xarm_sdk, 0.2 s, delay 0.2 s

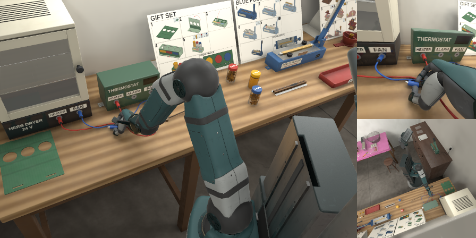R 444 -392 -1, 60 2 -80, 4 -100 1, 4, tips 17 33 106, 18 60 108, 6 44 75. Base. Camera 208 396 858, 0 -71 -70, -100 -6 6
arm.set_servo_cartesian([444.4, -392.0, -1.1, 179.4, -36.7, 2.8])
arm.set_gripper_position(31)
arm.move_thumb(17.3, 33.3, 106.4)
arm.move_index(18.1, 59.7, 107.8)
arm.move_middle(6.1, 43.9, 75.3)
base.move(0.0, 0.0, 0.0)

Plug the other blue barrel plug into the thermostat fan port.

arm.set_servo_cartesian([445.6, -391.0, -4.3, 179.9, -36.7, 2.3])
arm.set_gripper_position(21)
arm.move_thumb(17.4, 33.2, 106.2)
arm.move_index(18.1, 55.6, 107.8)
arm.move_middle(6.7, 44.0, 74.4)
